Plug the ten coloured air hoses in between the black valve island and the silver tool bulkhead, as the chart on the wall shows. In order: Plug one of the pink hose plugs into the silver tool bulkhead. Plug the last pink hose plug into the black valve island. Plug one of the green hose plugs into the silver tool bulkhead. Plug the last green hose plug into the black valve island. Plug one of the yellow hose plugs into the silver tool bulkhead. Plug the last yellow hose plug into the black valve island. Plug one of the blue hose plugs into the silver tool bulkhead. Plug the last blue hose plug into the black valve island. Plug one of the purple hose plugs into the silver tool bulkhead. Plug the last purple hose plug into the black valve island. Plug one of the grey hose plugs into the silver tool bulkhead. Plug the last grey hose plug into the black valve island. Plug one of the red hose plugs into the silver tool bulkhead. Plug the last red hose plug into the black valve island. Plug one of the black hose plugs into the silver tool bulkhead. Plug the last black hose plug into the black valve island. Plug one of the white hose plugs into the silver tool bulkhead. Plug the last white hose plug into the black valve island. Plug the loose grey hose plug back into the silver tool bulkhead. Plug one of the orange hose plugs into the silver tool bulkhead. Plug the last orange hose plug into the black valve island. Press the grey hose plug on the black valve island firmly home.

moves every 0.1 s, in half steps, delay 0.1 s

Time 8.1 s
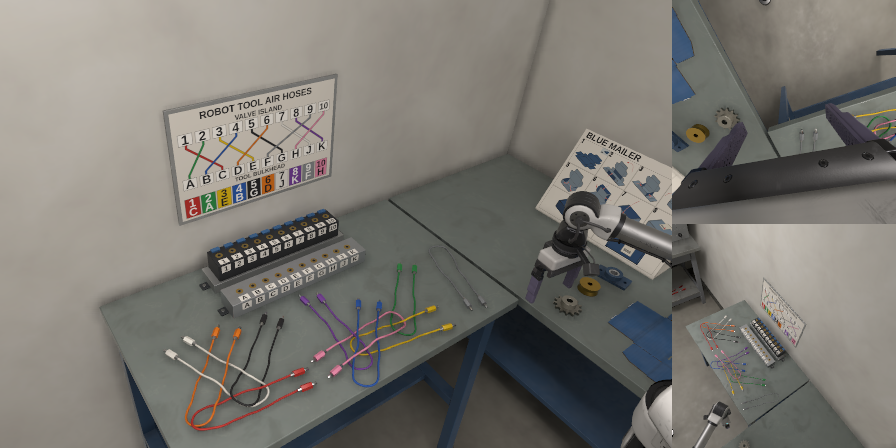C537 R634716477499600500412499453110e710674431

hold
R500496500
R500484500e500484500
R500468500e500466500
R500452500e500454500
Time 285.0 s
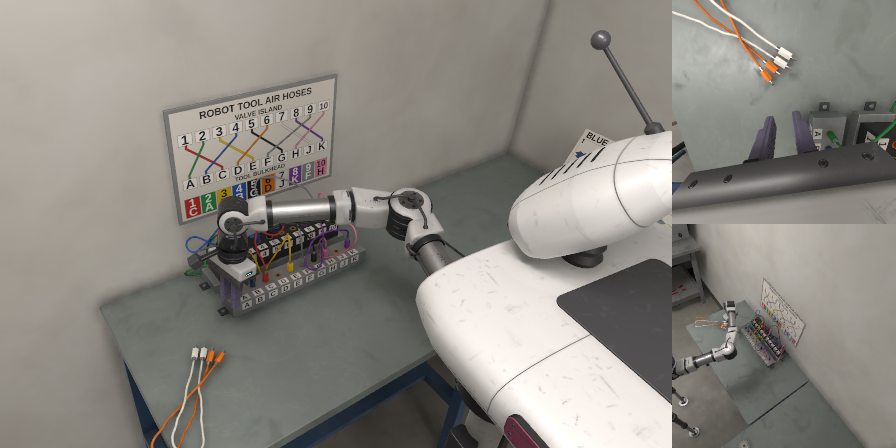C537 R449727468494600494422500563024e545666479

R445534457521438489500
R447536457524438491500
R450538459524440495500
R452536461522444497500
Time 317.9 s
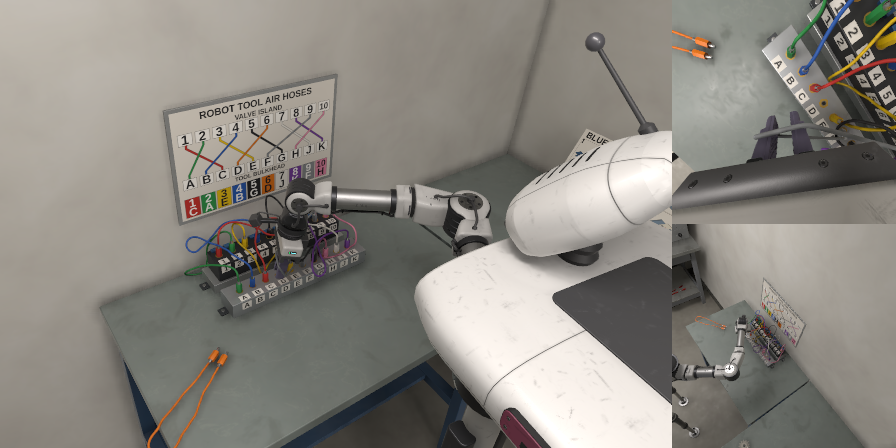C537 R475727495479598500480496598019e578669484

R524472491497530522500
hold
R511476483
R489492481
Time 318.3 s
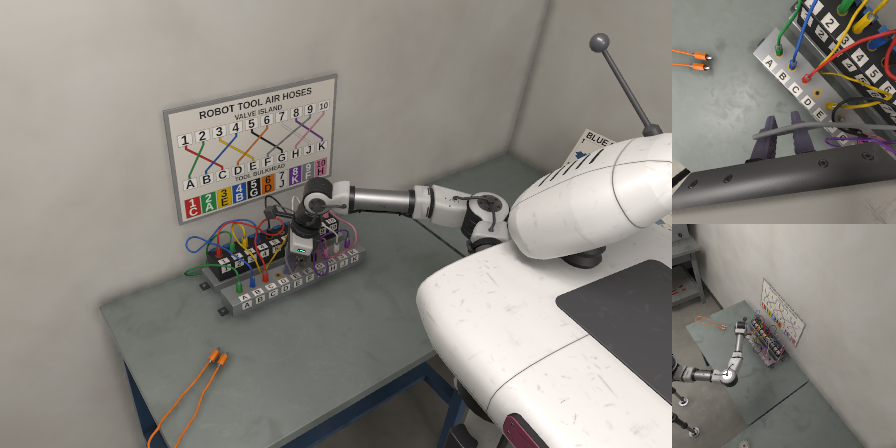C537 R480723497470595505495493600021e587668483

hold
R493488480
R495490482
R493492484
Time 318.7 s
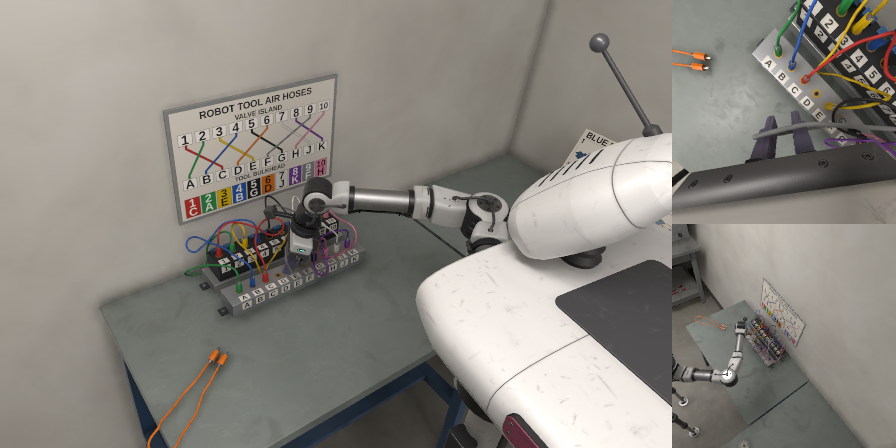C537 R479724498470595504494494600021e587669483

R493492486
R493492488
R495494488496500500497
R495494488
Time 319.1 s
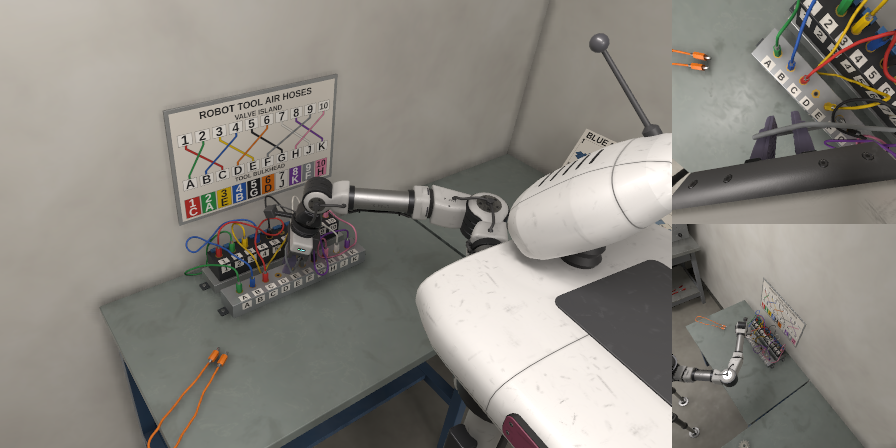C537 R479724498470595504494494600021e587669483

R500492496492506504500
R507494514488512507500
R516494533489522511500
R525492549495530514500
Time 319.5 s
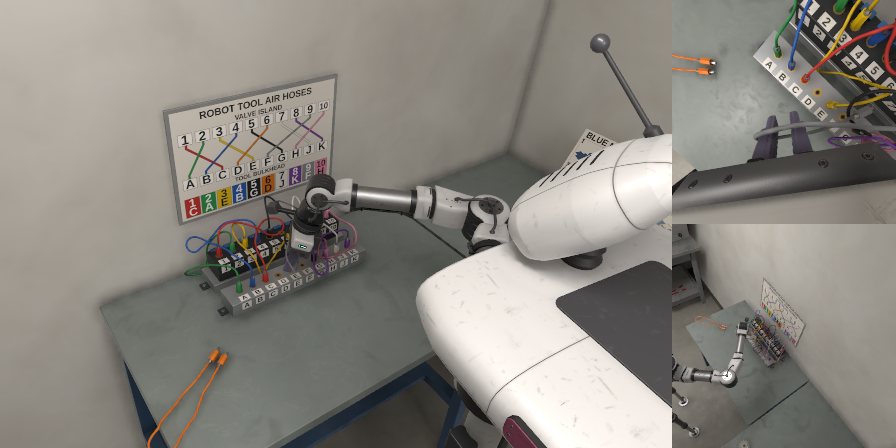C537 R480723499467595499499500600018e588670483

R533490556501538520500
R537490554505544522500
R539490548507548524500
R541488544511548525500
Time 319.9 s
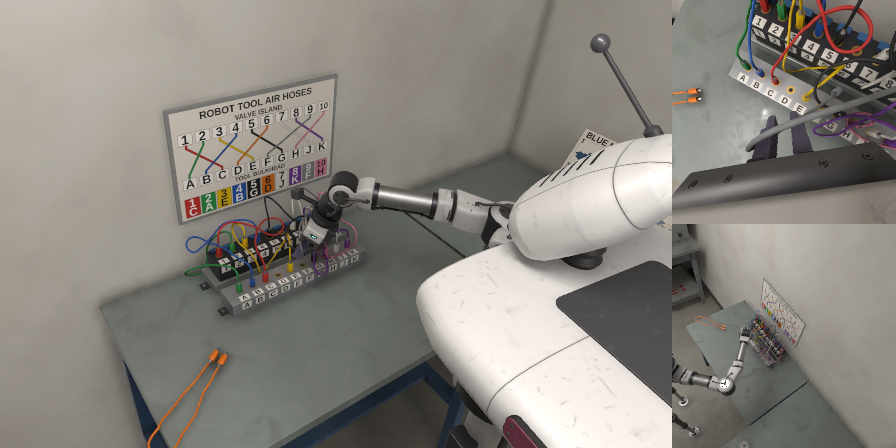C537 R487721510456589511528502596018e599672480

R540488542514550527500
R542488540515550525500e557510475
R540488540517548523500e547508477
R538488538517546521500e535510482
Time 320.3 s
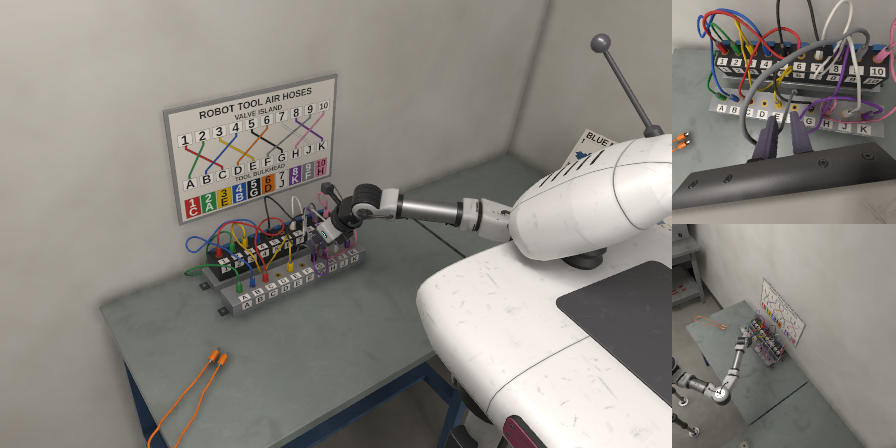C537 R496719519449578537560501580018e612673475

R532488530515540517500
R523492523513530513500
R513496515508518508500
hold
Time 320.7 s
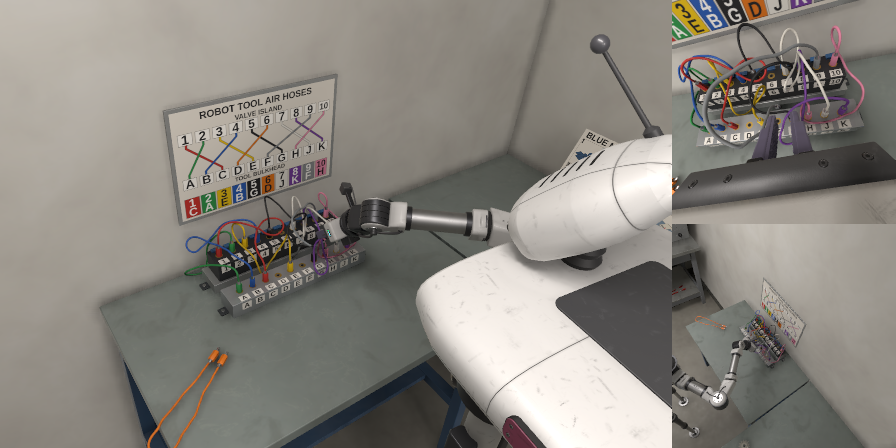C537 R502716525453567557578502563018e618675473

R500500500
hold
hold
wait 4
R496498496492502492506
